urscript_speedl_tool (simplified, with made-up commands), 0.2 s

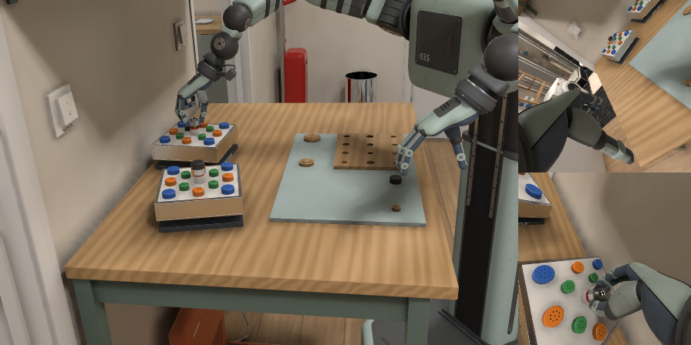R -191 453 1384, 1 100 0, -98 1 -21, 22, tips 12 22 104, 20 56 105, 6 56 105, -8 35 48. L 264 380 859, -1 100 0, 100 1 -4, 81, tips 13 10 103, 18 -89 104, 3 -89 105, -11 -90 102. Base. Camera 563, -2 40 91, 100 5 0

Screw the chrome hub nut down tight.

right: speedl(in_tool([0.003, 0.003, 0.000, -0.01, 0.00, 1.98]), a=5)
right: rq_move(234)
right: set_thumb([0.000, 0.000, 0.000])
right: set_index([0.000, 0.000, 0.000])
right: set_middle([0.000, 0.000, 0.000])
right: set_ring([0.000, 0.006, -0.005])
left: speedl(in_tool([-0.002, -0.001, 0.001, 0.00, 0.00, 0.00]), a=5)
left: rq_move(0)
left: set_thumb([0.000, 0.000, 0.000])
left: set_index([0.000, 0.000, 0.000])
left: set_middle([0.000, 0.000, 0.000])
left: set_ring([0.000, 0.000, 0.000])
set_base([0.000, 0.000, 0.00])
